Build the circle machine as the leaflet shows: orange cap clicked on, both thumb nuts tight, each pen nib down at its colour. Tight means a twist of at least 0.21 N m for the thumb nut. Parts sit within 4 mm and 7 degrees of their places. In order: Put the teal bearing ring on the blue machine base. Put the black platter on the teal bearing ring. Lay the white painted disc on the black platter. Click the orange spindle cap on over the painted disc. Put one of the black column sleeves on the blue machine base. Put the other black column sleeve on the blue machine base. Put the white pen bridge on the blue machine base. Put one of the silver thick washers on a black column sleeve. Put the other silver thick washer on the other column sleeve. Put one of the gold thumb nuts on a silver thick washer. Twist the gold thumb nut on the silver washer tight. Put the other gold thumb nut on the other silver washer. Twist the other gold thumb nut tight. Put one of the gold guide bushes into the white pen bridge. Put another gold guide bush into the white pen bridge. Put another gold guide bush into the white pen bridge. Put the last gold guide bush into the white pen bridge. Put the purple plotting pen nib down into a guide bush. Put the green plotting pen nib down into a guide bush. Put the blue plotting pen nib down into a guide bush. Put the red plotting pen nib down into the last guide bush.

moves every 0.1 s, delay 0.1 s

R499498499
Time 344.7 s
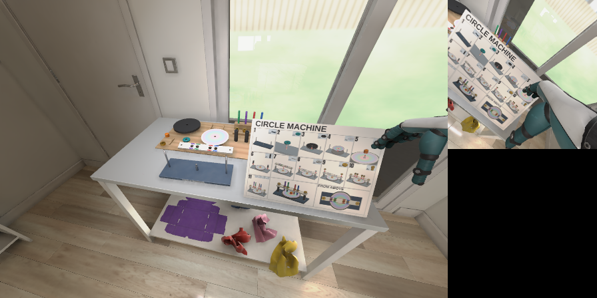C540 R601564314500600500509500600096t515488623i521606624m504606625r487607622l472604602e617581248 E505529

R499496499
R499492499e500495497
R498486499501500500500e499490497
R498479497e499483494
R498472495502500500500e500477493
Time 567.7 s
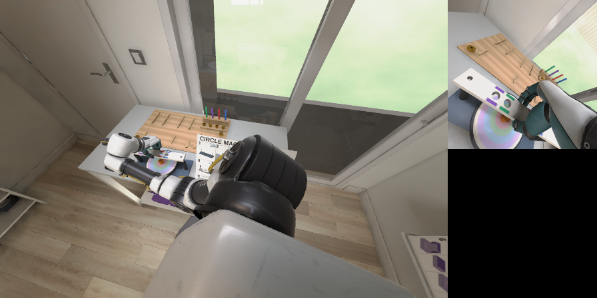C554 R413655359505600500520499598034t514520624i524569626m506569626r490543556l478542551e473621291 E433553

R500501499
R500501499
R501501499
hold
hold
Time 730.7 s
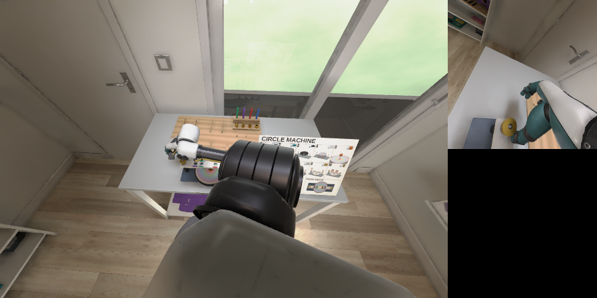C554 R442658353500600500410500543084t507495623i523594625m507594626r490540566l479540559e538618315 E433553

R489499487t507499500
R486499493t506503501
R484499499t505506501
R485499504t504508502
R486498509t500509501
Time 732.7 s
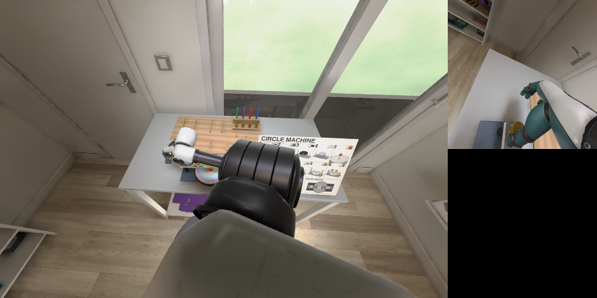C554 R437659351500600499410500543086t520493624i523594625m507594626r490540566l479540559e533623311 E433553

R485499509t502508501
R492499513t498507501
R499499514t496505501
R505499513t493503501
R510499511t491501500
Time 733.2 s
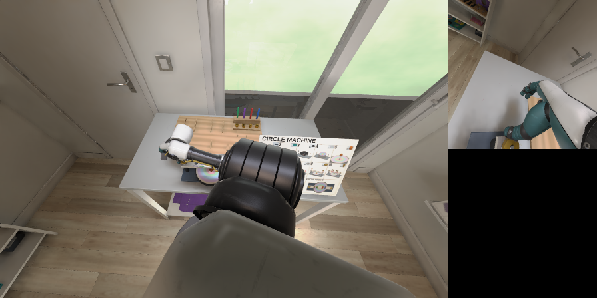C554 R435659356500600499410500544075t523504625i523594625m507594626r490540566l479540559e529622314 E433553

R513500506t490497499
R515500501t492494499
R515500494t493490499
R513499488t496488499
R508499484t500488498
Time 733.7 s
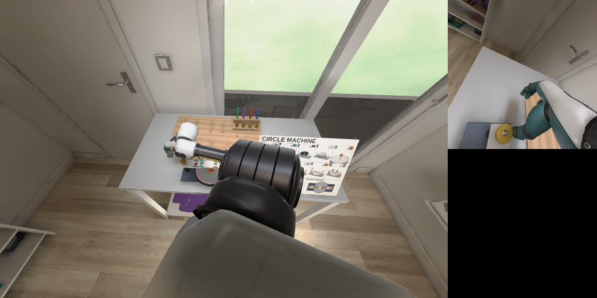C554 R441659356500600500410500543077t507502624i523594625m507594626r490540566l479540559e537618317 E433553

R502498483t504490499
R495499484t507494499
R489499487t508498500
R486499492t508502501
R483498498t507505501
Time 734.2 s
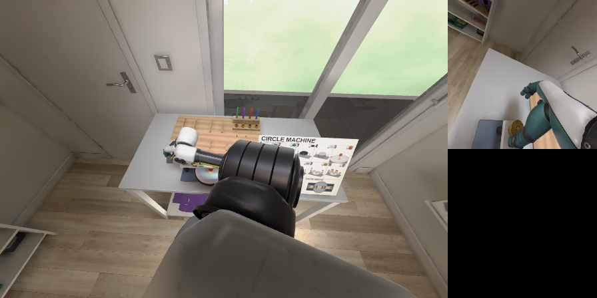C554 R439659351500600499410500543088t516491623i523594625m507594626r490540566l479540559e534622311 E433553

R484499504t504507501
R486499509t500509501
R492499513t496508501
R497499514t494507501
R500499511t492505501
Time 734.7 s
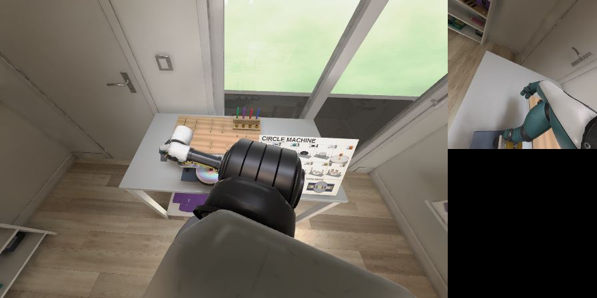C554 R435659355500600499410500544077t523503625i523594625m507594626r490540566l479540559e529623312 E433553

Rt490502500
Rt490499500
Rt493497499
Rt495495499
R502499500t497494499
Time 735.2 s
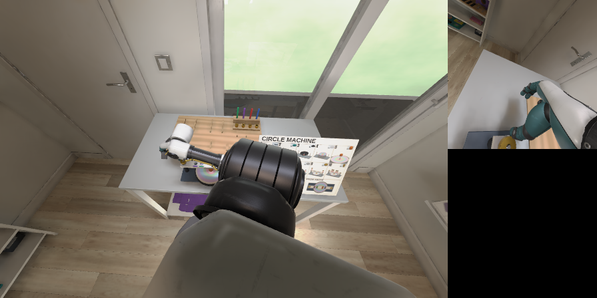C554 R435659356500600499410500544074t512505625i523594625m507594626r490540566l479540559e529623313 E433553

R506499504t498493499
R511499505t499492499
R515499503t499491499
R516499498t501489499
R514499491t502489499
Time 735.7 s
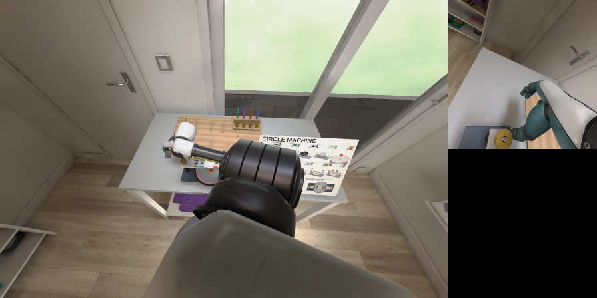C554 R439659357500600500410500543076t510503624i523594625m507594626r490540566l479540559e535618317 E433553

R509499486t504490499
R504498484t506494499
R497498485t507498500
R492499487t506502501
R487499490t504504501
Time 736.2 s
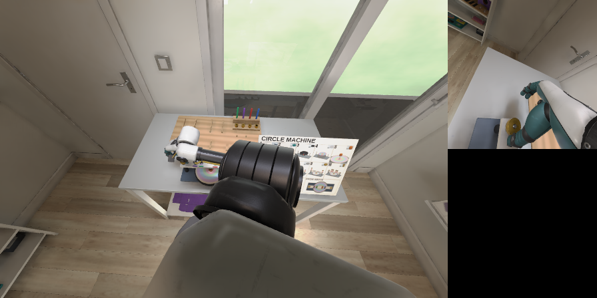C554 R441659352500600500410500543088t515491623i523594625m507594626r490540566l479540559e537620313 E433553

R485499495t503506501
R485499501t501508501
R486499507t499508501
R491499511t496508501
R496499514t494506501
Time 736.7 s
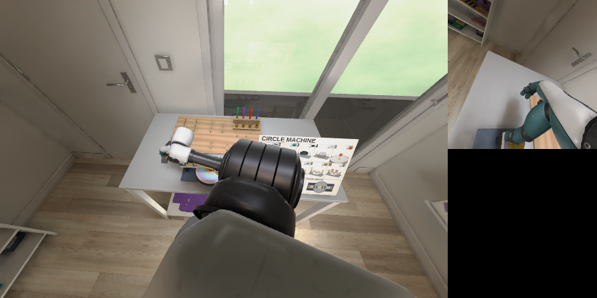C554 R435659353500600499410500544079t522500624i523594625m507594626r490540566l479540559e529624311 E433553

R502499515t493504500
R507499514t490502500
R512500510t489499499
R516500504t492496499
R516500497t495493499
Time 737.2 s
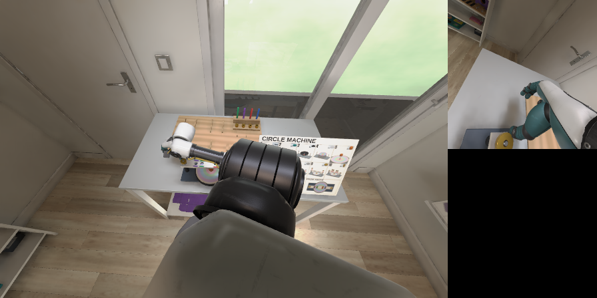C554 R439659358500600500410500544074t510505624i523594625m507594626r490540566l479540559e533620316 E433553

R513499491t499493500
R508498487t501494500
R503498485t505494500
R498499485t507497500
R492499486t509498501
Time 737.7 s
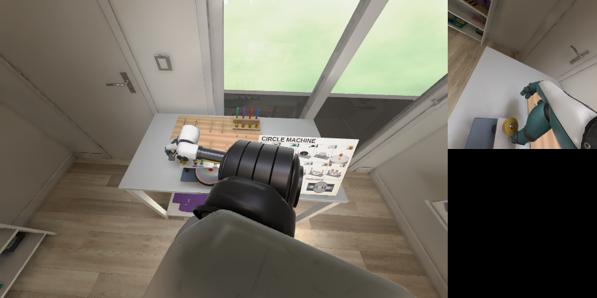C554 R441659352500600500410500543085t507494623i523594625m507594626r490540566l479540559e538619314 E433553

R487499489t511502501
R483498494t511505502
R483498500t508509502
R484498507t503510502
R490499512t499509501
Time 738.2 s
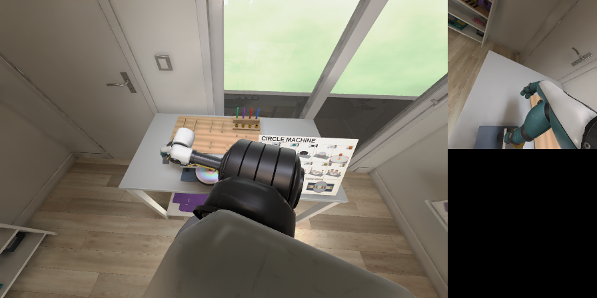C554 R436659352500600499410500543082t521497624i523594625m507594626r490540566l479540559e530624310 E433553

R496499514t497507500
R502499514t494504500
R507499512
R511500508t490499500
R515500503t491496499
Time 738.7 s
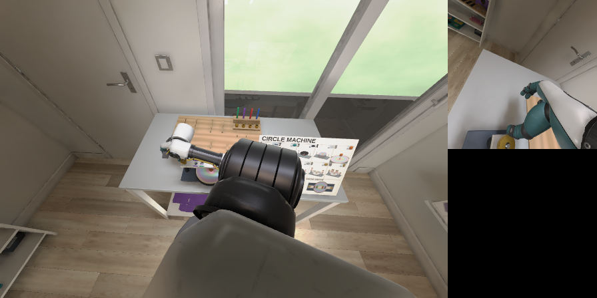C554 R437659357500600499410500544070t518509625i523594625m507594626r490540566l479540559e531621315 E433553

R515500498t492492499
R514500491t495489499
R510499486t498488499
R505499483t502488499
R504499484t506491499
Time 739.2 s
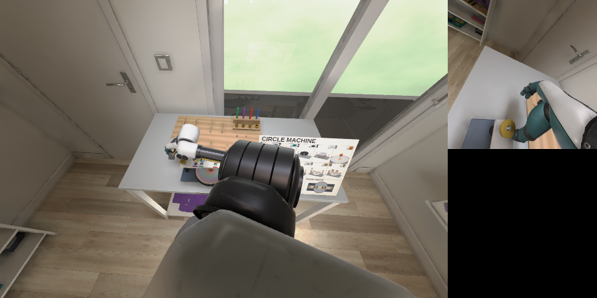C554 R442659354500600500410500543080t506499624i523594625m507594626r490540566l479540559e538618315 E433553

R507499486t509494500
R513499488t508499500
R517499490t504503501
R517499492t501505501
R511498494t500505501
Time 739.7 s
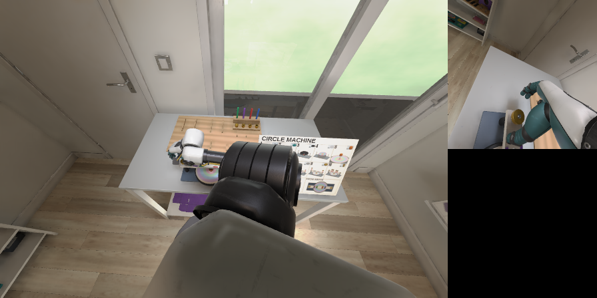C554 R448659349500600500410500543083t516496624i523594625m507594626r490540566l479540559e547614316 E433553

R506499496
hold
hold
hold
hold
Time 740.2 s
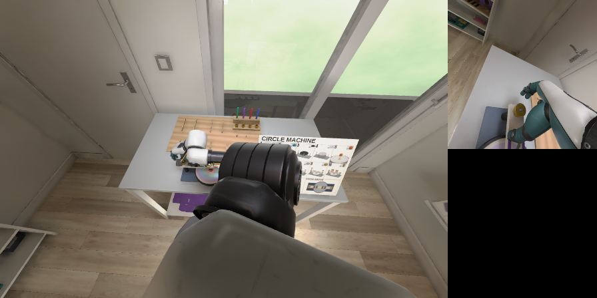C554 R450659349500600499410500543080t516499624i523594625m507594626r490540566l479540559e549612317 E433553

R499499499t499512500i500488500m500489500
R500499498
Rt500511500i500489500m500488500
Rt500510500i500489500m500488500
Rt500509500i500495500m500495500
Rt500502500i500495500m500495500
